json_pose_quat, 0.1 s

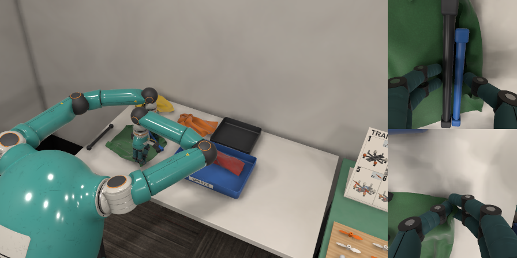R 417 -120 46, -1 0 -100, -100 2 1, 0, tips 0 -7 146, 12 3 147, -12 4 148. L 590 -62 17, 0 0 -100, 82 -58 0, 30, tips 0 24 145, 12 -23 147, -12 -23 147. Base. Camera -546 -745 1163, 71 29 -64, 42 -91 5
{"right": {"position": [0.417, -0.120, 0.046], "rotation": [0.003, 0.698, -0.716, -0.001], "gripper": 0.000, "thumb": [0.000, -0.007, 0.146], "index": [0.012, 0.003, 0.147], "middle": [-0.012, 0.004, 0.148]}, "left": {"position": [0.590, -0.062, 0.017], "rotation": [0.002, 0.888, 0.459, 0.000], "gripper": 0.030, "thumb": [0.000, 0.024, 0.145], "index": [0.012, -0.023, 0.147], "middle": [-0.012, -0.023, 0.147]}, "base": [0.000, 0.000, 0.000]}

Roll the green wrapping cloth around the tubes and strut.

{"right": {"thumb": [0.000, 0.021, 0.129], "index": [0.012, -0.018, 0.135], "middle": [-0.012, -0.020, 0.135]}, "left": {"gripper": 0.011, "thumb": [0.000, 0.020, 0.145], "index": [0.012, -0.018, 0.147], "middle": [-0.012, -0.017, 0.147]}}
